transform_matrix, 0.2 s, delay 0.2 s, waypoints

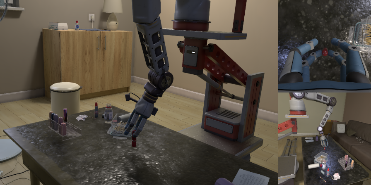R 609 -1 500, 30 -28 -91, -69 -72 -1, 33, tips 18 -25 147, 18 25 146, -18 14 145, -18 -14 145. Base. Camera 1303 753 938, -67 -69 -26, -73 69 5
matrix: 0.657 -0.689 0.305 0.609 -0.629 -0.725 -0.283 -0.001 0.416 -0.006 -0.910 0.500; gripper: 0.033; thumb: 0.018 -0.025 0.147; index: 0.018 0.025 0.146; middle: -0.018 0.014 0.145; ring: -0.018 -0.014 0.145
base: 0.000 0.000 0.000

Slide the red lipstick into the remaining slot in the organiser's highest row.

matrix: 0.595 -0.754 0.278 0.624 -0.688 -0.657 -0.309 -0.028 0.416 -0.007 -0.910 0.580; gripper: 0.034; thumb: 0.018 -0.025 0.146; middle: -0.018 0.003 0.141; ring: -0.018 -0.003 0.141
